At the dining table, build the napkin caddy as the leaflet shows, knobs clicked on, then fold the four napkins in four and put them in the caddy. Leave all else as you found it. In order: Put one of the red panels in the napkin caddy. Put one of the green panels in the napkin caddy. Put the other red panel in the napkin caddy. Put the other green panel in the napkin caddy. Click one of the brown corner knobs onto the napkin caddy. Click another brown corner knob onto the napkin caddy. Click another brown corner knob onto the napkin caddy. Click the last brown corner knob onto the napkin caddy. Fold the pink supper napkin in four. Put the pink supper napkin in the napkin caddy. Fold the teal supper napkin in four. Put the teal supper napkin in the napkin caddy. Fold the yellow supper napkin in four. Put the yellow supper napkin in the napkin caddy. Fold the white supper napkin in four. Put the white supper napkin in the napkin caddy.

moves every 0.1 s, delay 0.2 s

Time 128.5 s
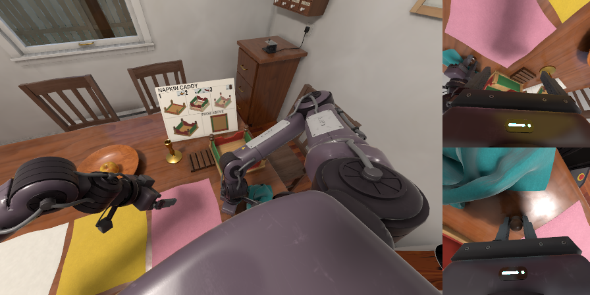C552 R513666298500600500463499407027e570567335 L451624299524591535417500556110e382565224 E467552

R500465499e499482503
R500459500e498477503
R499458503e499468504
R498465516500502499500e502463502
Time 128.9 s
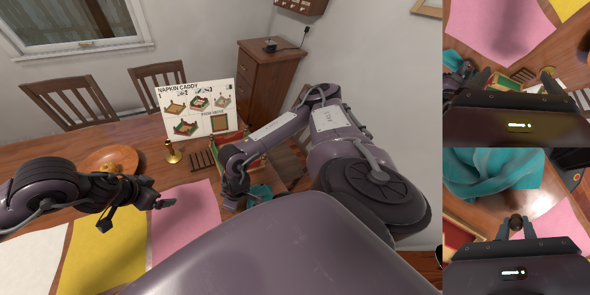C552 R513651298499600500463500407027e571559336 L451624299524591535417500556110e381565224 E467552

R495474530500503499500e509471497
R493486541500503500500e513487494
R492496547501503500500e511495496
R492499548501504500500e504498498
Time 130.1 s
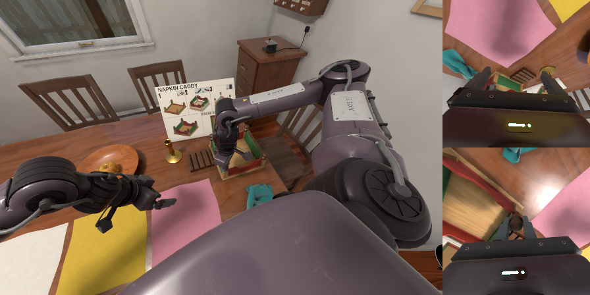C552 R507644334500600500454500411027e575548335 L451624299524591535417500556110e381565224 E467552

hold
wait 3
R500500499
hold
R500501498500499500500
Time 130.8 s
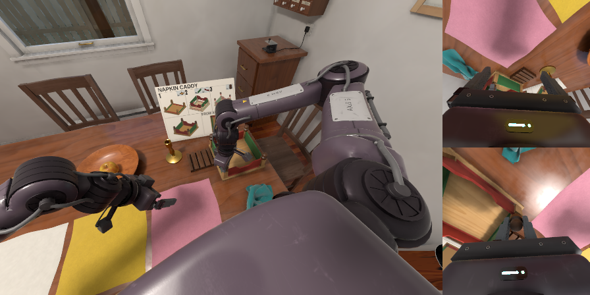C552 R507645334500600500454500411027e575548335 L451624299524591535417500556110e381565224 E467552

hold
R499501499
R499501499
R500502499
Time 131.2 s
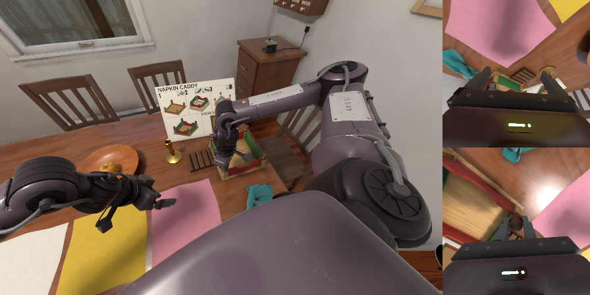C552 R506645334500600500455500411027e574548335 L451624299524591535417500556110e381565224 E467552

R501502499
R501502499
R500502499
R500502499
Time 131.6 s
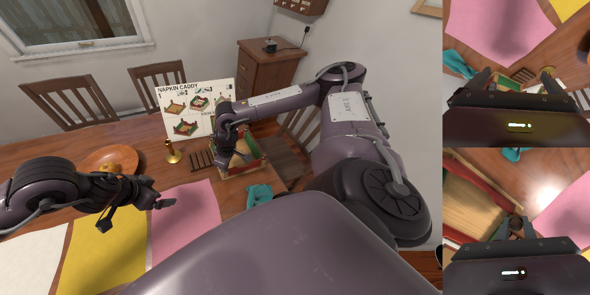C552 R507646334500600500455500411027e574549335 L451624299524591535417500556110e381565224 E467552

R500501499
R500501499
R500502499
R500502499
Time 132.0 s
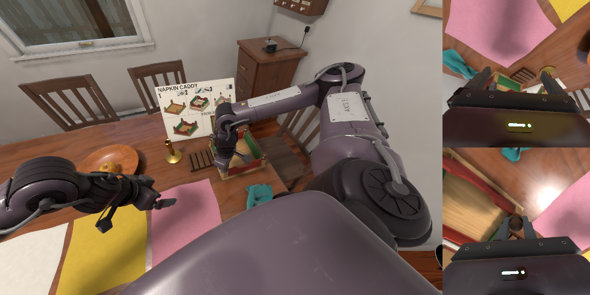C552 R507647334500600500455500411027e574549336 L451624299524591535417500556110e381565224 E467552

R500502499
R500503499
R500504499
R500500499
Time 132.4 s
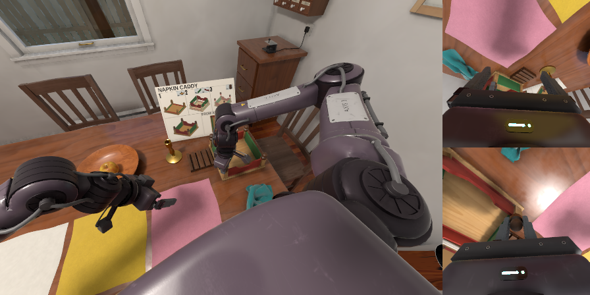C552 R506648334500600500455500411027e574549336 L451624299524591535417500556110e381565225 E467552

hold
hold
hold
hold
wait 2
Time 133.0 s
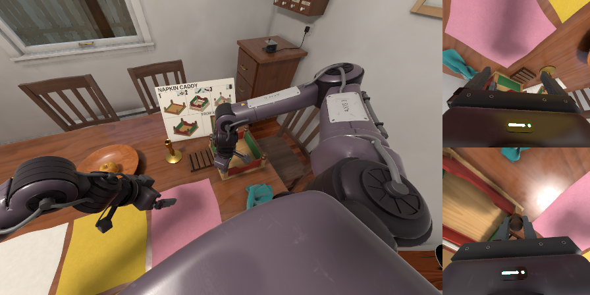C552 R506648334500600500455500411027e574549336 L451624299524591535417500556110e381565224 E467552

R500502499
R500505499
R500507499
R500508499
R501508499
R501508499
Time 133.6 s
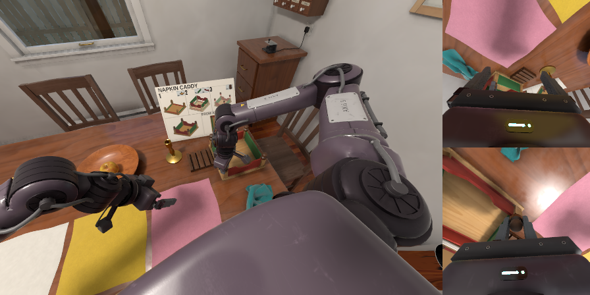C552 R506649334500600500455500411028e573550336 L451624299524591535417500556110e381565225 E467552

R501508499
hold
R501509499
hold
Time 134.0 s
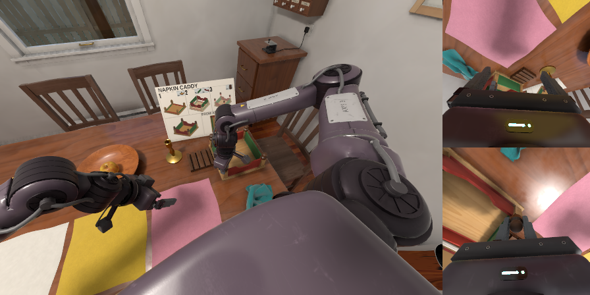C552 R506649335500600500455500411027e573550337 L451624299524591535417500556110e381565225 E467552

R501510499
hold
hold
R501509499
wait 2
R501501499
R501502499
R501501499
R501498499500500500511
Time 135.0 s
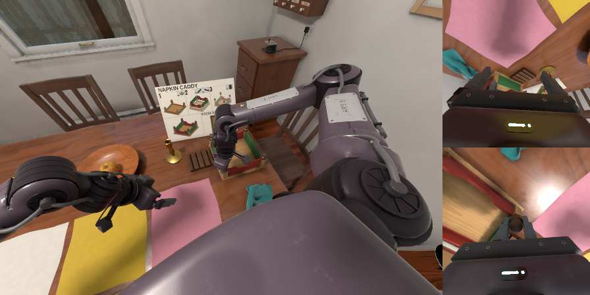C552 R506649334500600500455500411027e573550336 L451624299524591535417500556110e381565225 E467552

hold
R500498499
hold
hold
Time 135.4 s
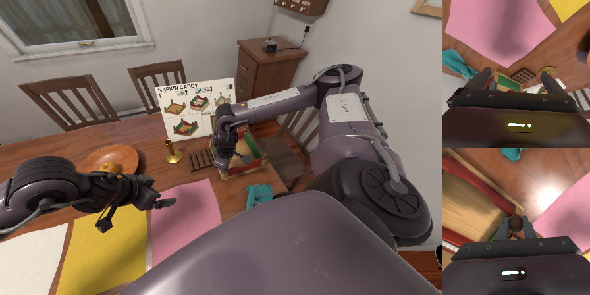C552 R506648334500600500455500411028e574550336 L451624299524591535417500556110e381565224 E467552

hold
R500498499
R500494499
R500488499
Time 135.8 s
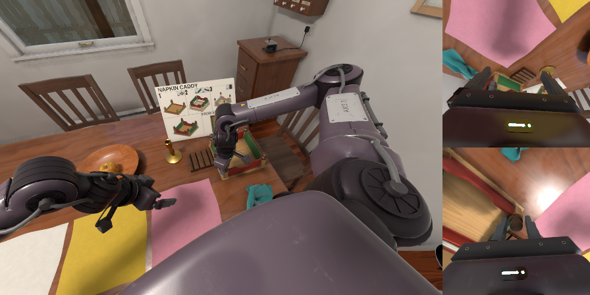C552 R506648334500600500455500411038e574550336 L451624299524591535417500556110e381565224 E467552

R501480498
R500475499
R500478499e500487499
R500484499e498485500
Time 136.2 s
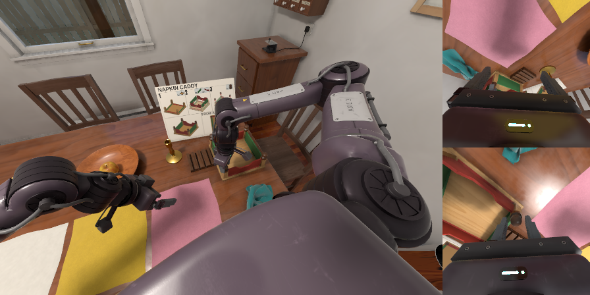C552 R506640334500600500455500411038e576547335 L451624299524591535417500556110e381565224 E467552

R500491499e497489500
Re498497501
hold
R501500499501500500462
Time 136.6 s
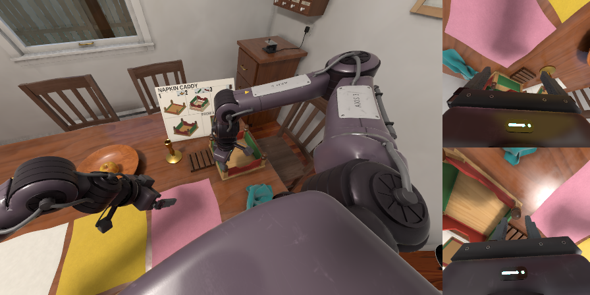C552 R506636334500600500455500411038e576543335 L451624299524591535417500556110e382565224 E467552

hold
hold
hold
hold
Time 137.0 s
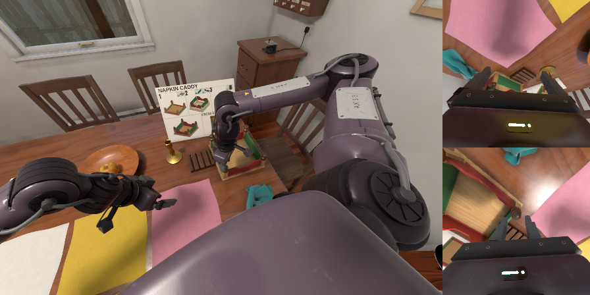C552 R507637334500600501455501411038e576544335 L451625299524591535417500556110e381565224 E467552

hold
hold
hold
hold
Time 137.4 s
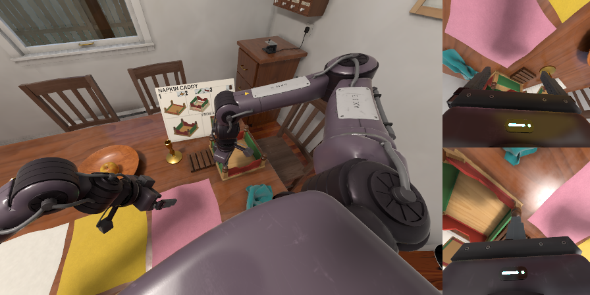C552 R507637334500600501455501411000e576544335 L451625299524591535417500556110e382565224 E467552

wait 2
R500500499
R500501499
R500503499
R500504499
R500503499499501500500
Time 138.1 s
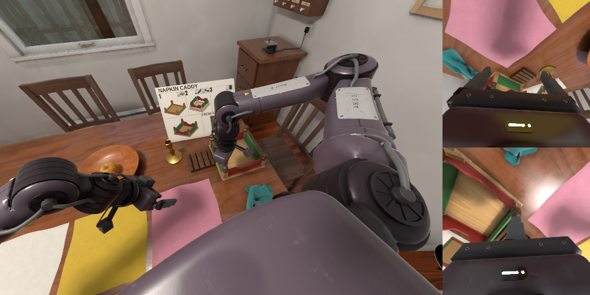C552 R506638334500600501455501411000e575544335 L451625299524591535417500556110e382565224 E467552

R500503499
R500504499
R501504499
R500503499
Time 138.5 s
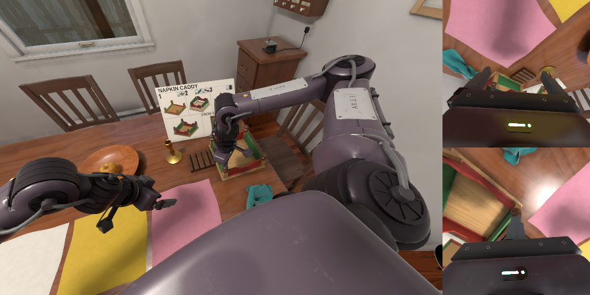C552 R507640334500600500454500411000e575545335 L451625299524591535417500556110e382565224 E467552

R500502498
R500502498
hold
R500499499
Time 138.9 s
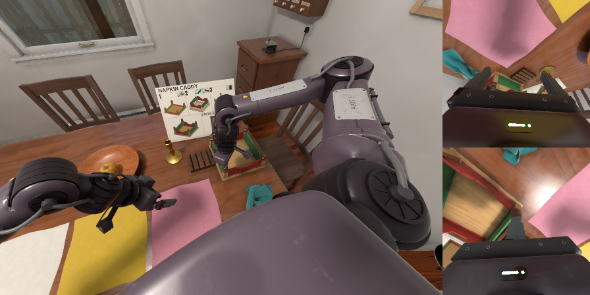C552 R506640334500600500454500411000e575545335 L451625299524591535417500556110e381565224 E467552

hold
hold
hold
hold
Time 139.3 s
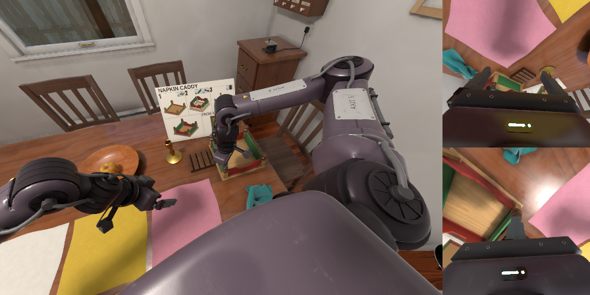C552 R506640334500600500454500411000e575545335 L451625299524591535417500556110e382565224 E467552

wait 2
R501502499
R501505499
R501507498
R501510498
